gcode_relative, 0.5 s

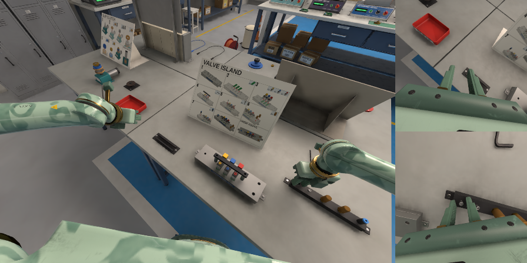R 389 -343 36, 0 0 -100, -1 -100 0, 24. L 502 320 177, 64 1 -77, 0 -100 -1, 30. Base. Camera 136 11 600, 61 9 -78, 15 -99 0

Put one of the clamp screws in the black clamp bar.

T1 G91 G1 X0.4 Y-0.1 Z14.0 A0.0 B0.0 C0.0 S0.3
